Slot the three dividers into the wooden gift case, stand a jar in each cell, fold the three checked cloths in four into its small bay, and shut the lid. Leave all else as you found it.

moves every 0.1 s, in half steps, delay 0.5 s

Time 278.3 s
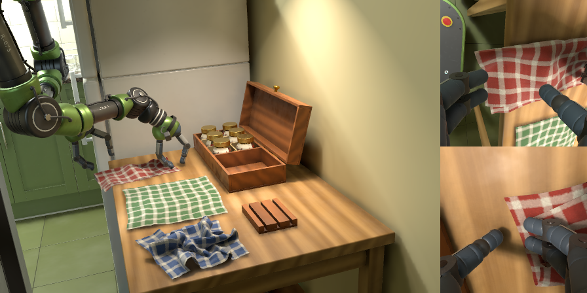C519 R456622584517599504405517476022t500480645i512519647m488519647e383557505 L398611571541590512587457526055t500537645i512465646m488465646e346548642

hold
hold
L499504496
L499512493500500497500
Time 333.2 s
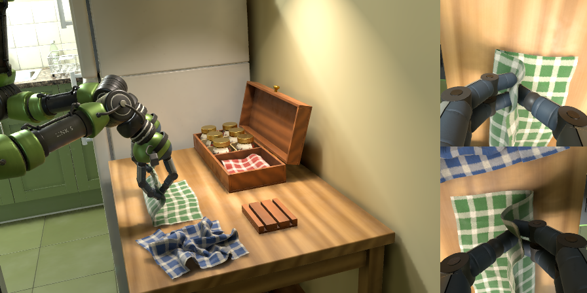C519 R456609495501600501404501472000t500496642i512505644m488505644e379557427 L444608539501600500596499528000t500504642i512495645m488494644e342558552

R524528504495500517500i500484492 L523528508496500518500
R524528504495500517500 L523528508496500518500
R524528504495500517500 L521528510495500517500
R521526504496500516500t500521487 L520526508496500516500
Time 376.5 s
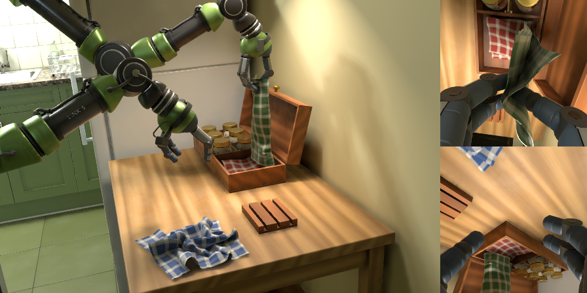C519 R476585493516590540407500537064t500459645i512539646m488540647e380559434 L521560558493600494596508528000t500505641i512494644m488494644e427533551

hold
hold
hold
L501500501
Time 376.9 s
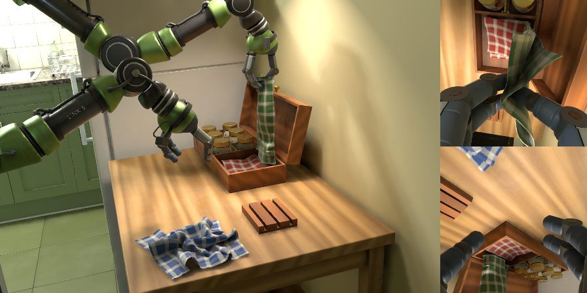C519 R476585493516590540407500537064t500459645i512539646m488540647e380559434 L524559559491599494595510528000t500505641i512494644m488494644e430530552

L506502503
L510504504
L510508504499500501500
L509510503
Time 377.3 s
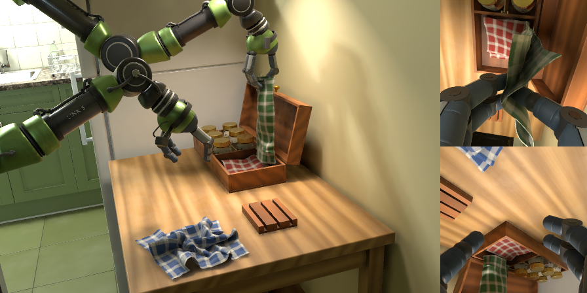C519 R476585493516590540407500537064t500459645i512539646m488540647e380558434 L524559559491599494595510528000t500505641i512494644m488494644e430530552

L503512500
L496512499499500501500
L490512499500500503500
L482508496499500504500
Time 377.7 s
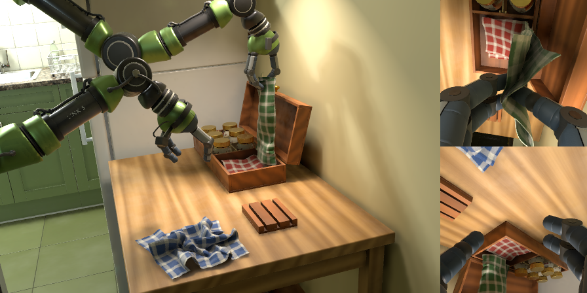C519 R476585493516590540407500537064t500459645i512539646m488540647e380559434 L525560559491599494595510528000t500505641i512494644m488494644e431529552

L477504495499500504500
L474502492499500504500
L472500492499502504500
L470502490
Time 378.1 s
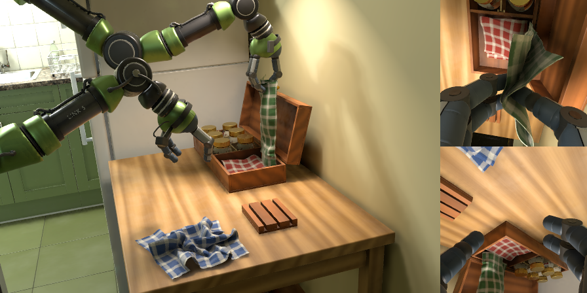C519 R476585493516590540407500537064t500459645i512539646m488540647e380559434 L526562559490599493595512528000t500505641i512494644m488494644e432528552

L469502492499500504500
L472504492
L472506492
L472506492
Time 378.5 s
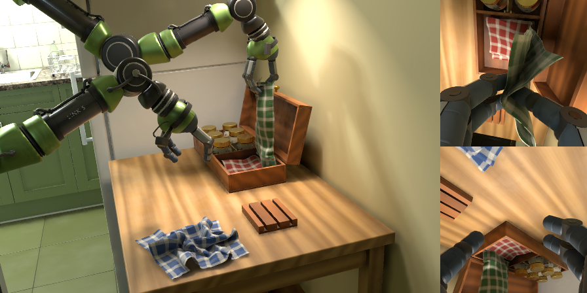C519 R476585493516590540407500537064t500459645i512539646m488540647e380559434 L523563558488599493595514528000t500505641i512494644m488494644e430529552

L473506493
L473508493
L476510493
L476512493
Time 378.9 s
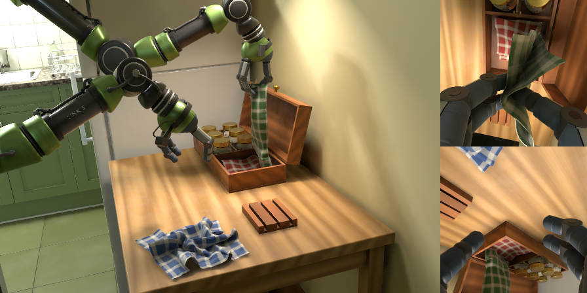C519 R476585493516590540407500537064t500459645i512539646m488540647e380559434 L518564557486599492595516528000t500505641i512494644m488494644e428532552

L477514495501500499500
L479516493
L479516493500500497500
L480514495
